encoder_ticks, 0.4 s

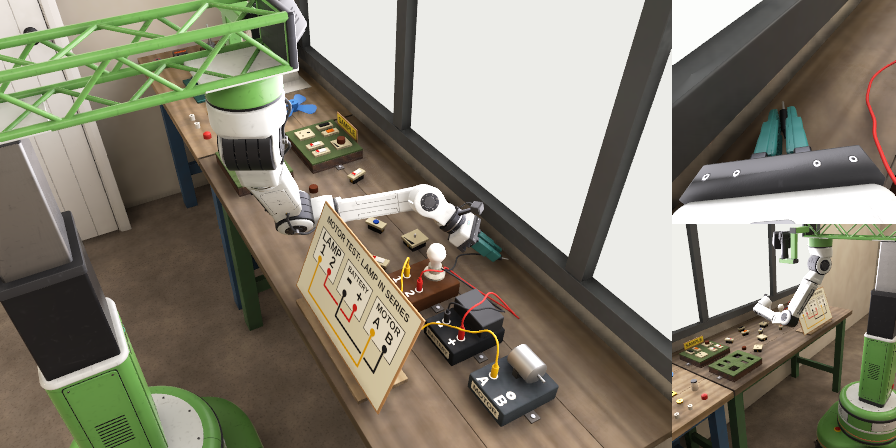R joints -61 28 79 88 -58 -46 -141, 879 -125 42, 58 -58 -58, -71 -71 0, 12. Torso joints 476. Base. Camera 57 -937 1060, 33 70 -64, 89 -45 -3
1353,2371,2948,3047,1382,1525,440,12,476,0,0,2048

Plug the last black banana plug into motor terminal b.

1358,2393,2953,3040,1329,1517,481,0,475,0,0,2048
